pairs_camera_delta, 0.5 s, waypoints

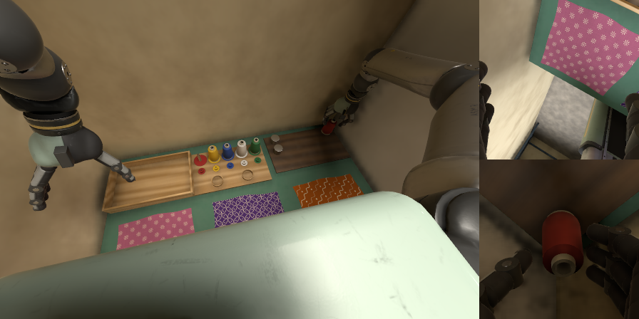R 473 -190 802, 2 44 90, -90 -38 21, 52, tips 0 -36 145, 23 34 146, 0 34 147, -23 34 146. L -336 57 358, -22 76 60, 82 -18 54, 126, tips 0 76 145, 23 -74 147, 0 -74 147, -23 -74 147. Base. Head -12 60. Camera 1487, 0 -50 -87

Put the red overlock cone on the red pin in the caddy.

R: position x=+0 y=+6 z=+10 rotation rx=+0.1 ry=-0.6 rz=-0.7 grip=+1 thumb thumb_x=+0 thumb_y=+0 thumb_z=+0 index index_x=+0 index_y=+0 index_z=+0 middle middle_x=+0 middle_y=+0 middle_z=+0 ring ring_x=+0 ring_y=+0 ring_z=+0 | L: position x=-1 y=+0 z=+0 rotation rx=+0.3 ry=+0.4 rz=+0.3 | base forward=+0 left=+0 turn_left=+0.0
